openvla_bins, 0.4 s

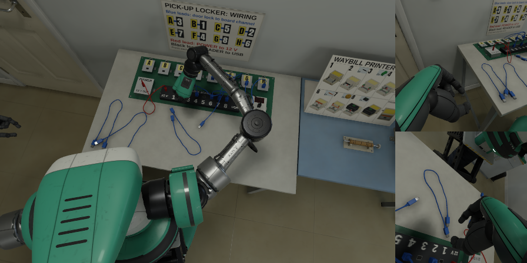R -53 -156 984, -14 11 98, -38 91 -16, 18, tips 15 24 125, 15 69 126, 6 44 74, -10 41 66, -21 39 59. L -723 -6 895, 60 34 73, -21 94 -26, 9, tips 15 -29 124, 15 -64 126, 7 -43 74, -10 -40 66, -21 -39 59. Base. Camera 1061, 0 -32 -95

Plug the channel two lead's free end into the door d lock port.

151 137 130 73 132 220 47 128 128 128 128 128 128 128 128 128 128 128 128 128 128 128 128 128 128 128 128 128 25 128 128 128 128 128 128 128 128 128 128 128 128 128 128 128 128 128 128
